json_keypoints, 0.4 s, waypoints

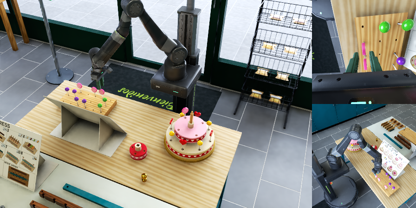R 379 -373 139, 0 0 -100, 100 5 0, 26. Base. Camera 1646 633 1346, -68 -33 -65, -43 90 -1
{"arm": {"points": [378.2, -372.3, 259.1, 355.5, -373.9, 139.1, 401.5, -371.6, 139.2]}, "base": [0.0, 0.0, 0.000]}

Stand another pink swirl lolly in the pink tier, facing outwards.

{"arm": {"points": [379.9, -370.7, 214.2, 356.6, -371.7, 94.3, 402.6, -369.6, 94.2]}, "base": [0.0, -0.1, 0.000]}
